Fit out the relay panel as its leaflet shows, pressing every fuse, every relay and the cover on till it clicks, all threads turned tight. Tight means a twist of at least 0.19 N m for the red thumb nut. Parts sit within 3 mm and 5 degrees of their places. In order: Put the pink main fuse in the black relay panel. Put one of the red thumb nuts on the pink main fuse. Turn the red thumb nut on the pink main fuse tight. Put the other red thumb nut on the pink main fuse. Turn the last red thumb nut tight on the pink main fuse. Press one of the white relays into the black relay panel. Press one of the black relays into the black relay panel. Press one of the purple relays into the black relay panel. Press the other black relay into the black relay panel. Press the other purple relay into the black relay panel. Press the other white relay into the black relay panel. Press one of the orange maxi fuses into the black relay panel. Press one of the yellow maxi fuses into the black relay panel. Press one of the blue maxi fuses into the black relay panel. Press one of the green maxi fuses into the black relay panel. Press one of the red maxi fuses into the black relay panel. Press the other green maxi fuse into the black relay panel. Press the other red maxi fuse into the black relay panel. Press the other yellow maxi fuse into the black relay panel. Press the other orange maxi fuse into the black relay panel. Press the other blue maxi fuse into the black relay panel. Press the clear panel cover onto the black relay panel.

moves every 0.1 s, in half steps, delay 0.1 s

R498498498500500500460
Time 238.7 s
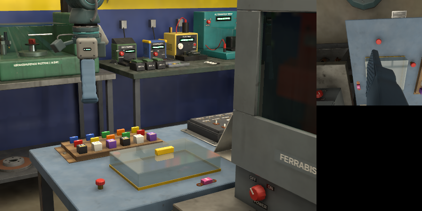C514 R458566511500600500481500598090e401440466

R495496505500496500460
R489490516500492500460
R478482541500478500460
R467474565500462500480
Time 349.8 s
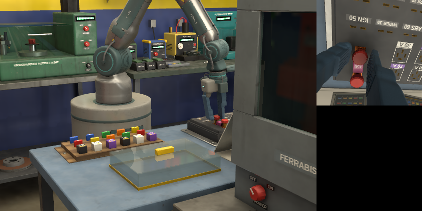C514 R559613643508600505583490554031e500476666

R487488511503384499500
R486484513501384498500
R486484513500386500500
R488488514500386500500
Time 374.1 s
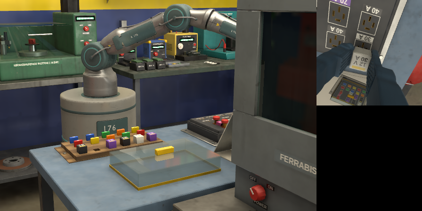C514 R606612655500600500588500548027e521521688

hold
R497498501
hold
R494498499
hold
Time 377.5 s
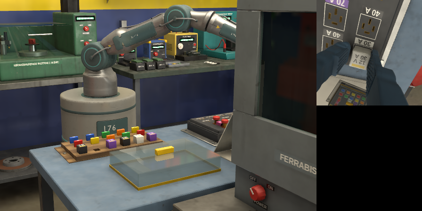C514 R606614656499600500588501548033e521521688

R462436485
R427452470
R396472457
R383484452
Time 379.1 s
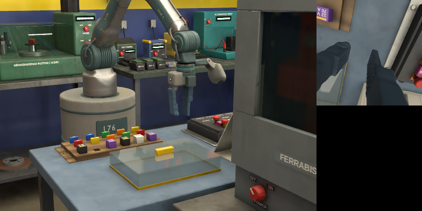C514 R519604619500600500588500548033e472480676

R376498448
R377500449
R378498447
R378500447
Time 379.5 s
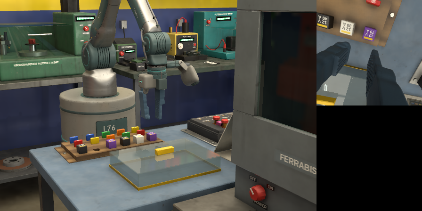C514 R495605609500600500588500548033e460478673

R377500446
R377500446500500500500
R378500447
R378504447
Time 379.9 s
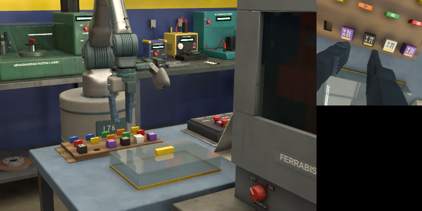C514 R470605598501600500588499548033e449479667

R382514449
R388522450
R407536461
R433544471
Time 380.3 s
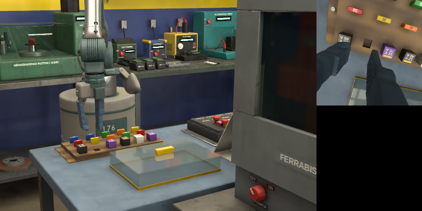C514 R447610588501600500588499548033e440483660

R464542486
R487530495
R498514499
hold
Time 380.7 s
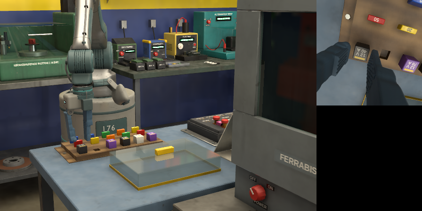C514 R442617586501600500588499548033e438487655

hold
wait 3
R502496504
R504496505
hold
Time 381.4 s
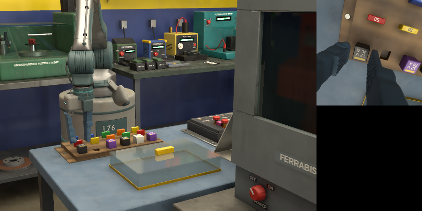C514 R443617586500600500588500548033e438487655

hold
hold
R501500498
R502502497
R503504499
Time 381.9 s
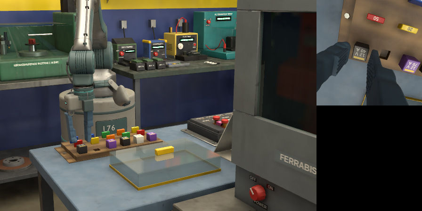C514 R443617586500600500588500548033e438487655

R501508503
R500524504
R499538502
R499538502
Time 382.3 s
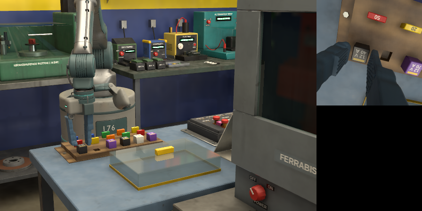C514 R443622586500600500588500548033e438490652

R499524502499500502467
hold
R501500503
hold
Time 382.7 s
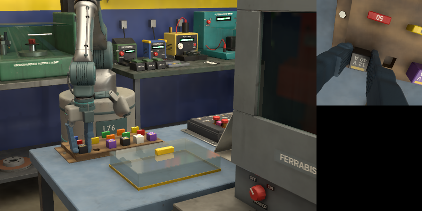C514 R443626586500600500588500548027e438491650

R501494503
R501470503
R502444504
R514418508
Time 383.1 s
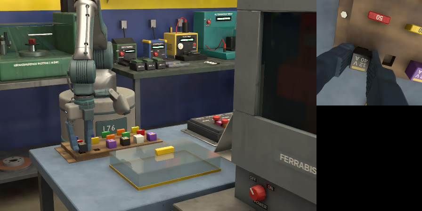C514 R443621586500600500588500548027e438489653

R531410515
R565416528
R596432541
R618458551
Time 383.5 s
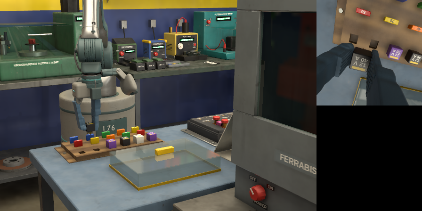C514 R454605590499600499588501548027e443480664

R625478555
R627492556
R629496557
R629498557
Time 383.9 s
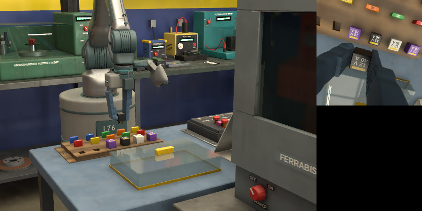C514 R480602601499600500588501548027e454478671

R630498555
R630500555
R630500555
R627500556
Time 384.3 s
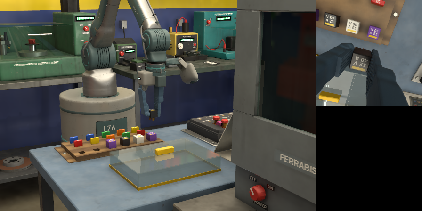C514 R506602612499600500588501548027e465479675

R627500556
R627500556
R630500555
R630500555
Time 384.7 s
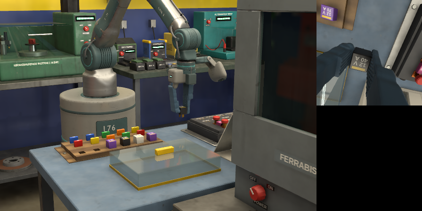C514 R532602623499600500588501548027e478482678

R628500554
R626498553
R626498553
R628500554
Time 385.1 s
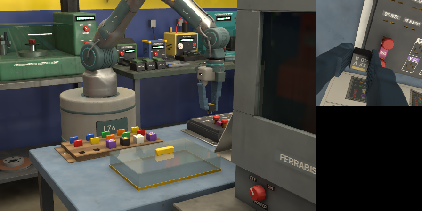C514 R558602634499600500588501548027e491489681

R628502554
R623508554
R618516551
R600528543
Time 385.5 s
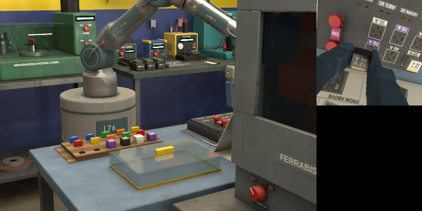C514 R584604645499600500588501548027e506502685

R575538534
R542538519
R518530508
R502516501
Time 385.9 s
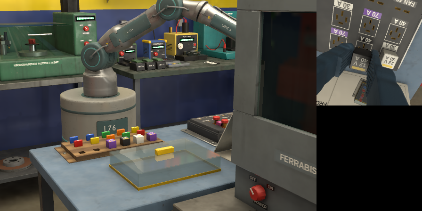C514 R595611650499600500588501548027e514511686

R497504501
hold
hold
hold
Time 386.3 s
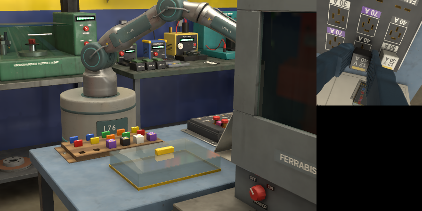C514 R595612650500600500588500548027e514512685

hold
hold
R494496499
hold
R494496499
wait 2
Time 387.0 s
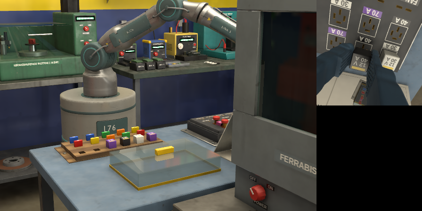C514 R594612649500600500588500548027e514511685

hold
R496498502
R496500502500498500500
R496504502
R496506502
R496508502
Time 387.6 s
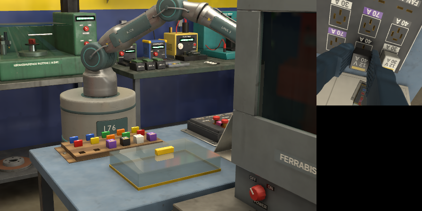C514 R594613649500600500587500549027e514512685

R497508501
R497510501
R497510501
R497510501
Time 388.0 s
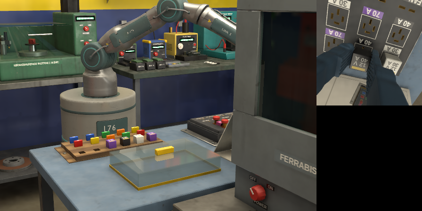C514 R594615650500600500587500549027e515513685

R497512501
R497514501
R497516501
R497518501
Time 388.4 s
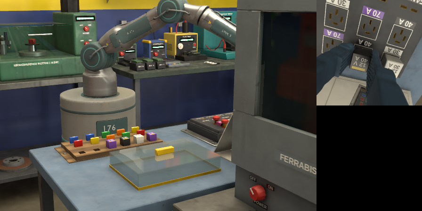C514 R594616650499600500587501549027e515514685

R497522501
R497524501
hold
hold
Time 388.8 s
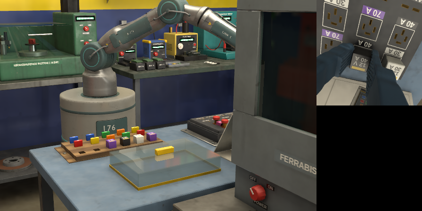C514 R594618650499600500587501549027e516515685

R496508502
R496498502500500500510
R496498502500500500506
hold
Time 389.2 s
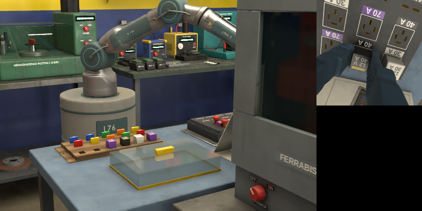C514 R594618650499600500587501549028e515514685

hold
R495496501
R496490502
R499480502
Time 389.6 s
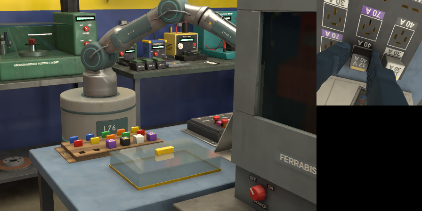C514 R594617650499600500587501549033e515513685

R499454502
R491434500
R461434487
R425452474
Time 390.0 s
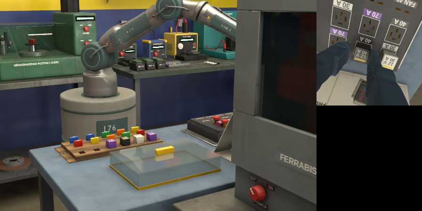C514 R592607649499600500587501549033e511507686

R395472458
R379484454
R373494453
R373498453
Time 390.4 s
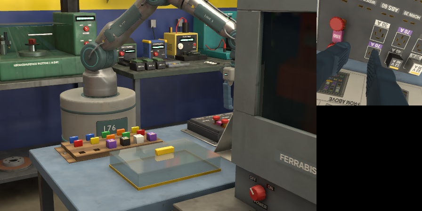C514 R569604640500600500587500549033e498494683

R374500451
R372498450
R371498452
R371498452
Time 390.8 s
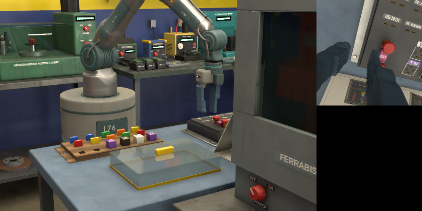C514 R544604630500600500587500549033e484485680

R374500451
R374500451
R374500451
R371498452
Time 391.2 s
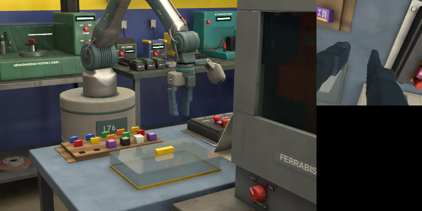C514 R519605620500600500587500549033e471480677

R372498450
R372500450
R374500451
R374502451
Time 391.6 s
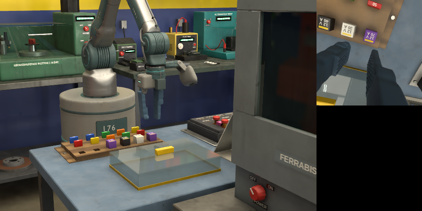C514 R493605610500600500587500549033e460478673

R375510452500500500500
R383520454
R405536464
R432548473
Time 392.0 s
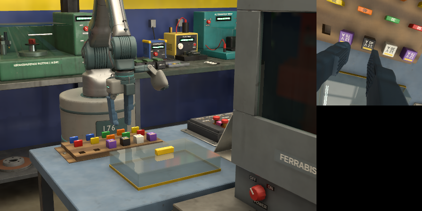C514 R470609600501600500587499549033e450480667

R464546486
R485532494
R497514501
hold
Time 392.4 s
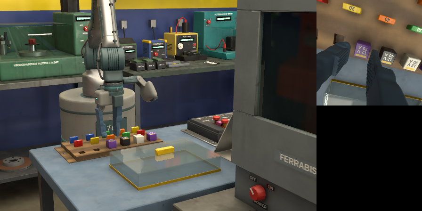C514 R465617598500600500587500549033e449483661

R501498503
hold
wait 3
R504498505
hold
